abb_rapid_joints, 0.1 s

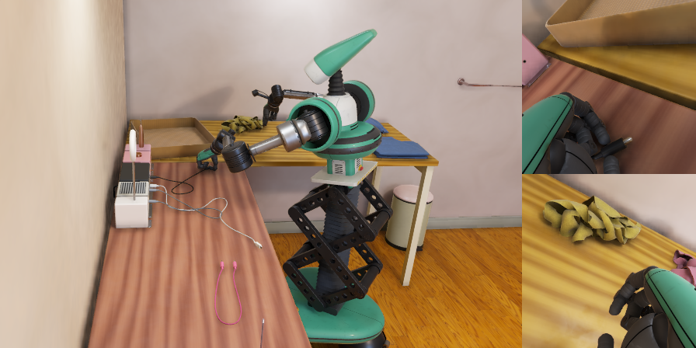R joints 70 63 -62 116 41 -99 106, 527 -311 131, 14 8 -99, 50 -86 0, 12, tips 17 28 106, 18 66 108, 6 44 74, -10 40 66, -21 39 59. L joints 67 36 -77 93 32 -63 76, 591 83 -5, 3 -18 -98, -99 -14 0, 6, tips 18 -32 106, 18 -62 108, 7 -44 74, -10 -40 66, -22 -39 60. Torso joints 216. Base. Camera -614 1887 893, 42 -82 -38, -87 -48 7
T_ROB_R: MoveAbsJ [69.6,63.3,-61.9,115.8,40.6,-98.9,106.2], vmax, fine, tool0;
T_ROB_R: g_MoveTo 11.6;
T_ROB_R: Set_thumb [17.1,28.3,106.2];
T_ROB_R: Set_index [17.6,66.2,107.7];
T_ROB_R: Set_middle [6.4,43.6,74.2];
T_ROB_R: Set_ring [-9.7,40.0,66.0];
T_ROB_R: Set_little [-20.9,39.4,59.4];
T_ROB_L: MoveAbsJ [67.1,36.0,-76.6,93.3,31.9,-62.7,76.3], vmax, fine, tool0;
T_ROB_L: g_MoveTo 5.6;
T_ROB_L: Set_thumb [17.5,-32.1,106.0];
T_ROB_L: Set_index [17.9,-61.6,107.6];
T_ROB_L: Set_middle [6.5,-43.8,74.5];
T_ROB_L: Set_ring [-10.0,-40.4,65.9];
T_ROB_L: Set_little [-21.6,-39.3,59.7];
Set_torso [216.4];
Set_base [0.0,0.0,0.0];

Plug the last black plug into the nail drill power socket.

T_ROB_R: g_MoveTo 11.3;
T_ROB_R: Set_thumb [17.1,28.2,106.2];
T_ROB_R: Set_index [16.8,65.9,107.6];
T_ROB_R: Set_middle [6.3,43.5,73.8];
T_ROB_R: Set_ring [-9.8,40.0,65.8];
T_ROB_R: Set_little [-21.2,39.5,58.7];
T_ROB_L: MoveAbsJ [67.0,36.0,-76.6,93.2,31.9,-62.6,76.3], vmax, fine, tool0;
T_ROB_L: g_MoveTo 2.3;
T_ROB_L: Set_thumb [17.4,-33.2,106.1];
T_ROB_L: Set_index [18.9,-56.6,107.6];
T_ROB_L: Set_middle [5.7,-43.8,74.4];
T_ROB_L: Set_ring [-10.1,-40.0,65.6];
T_ROB_L: Set_little [-21.2,-39.4,59.5];
Set_base [-0.1,-0.1,0.0];
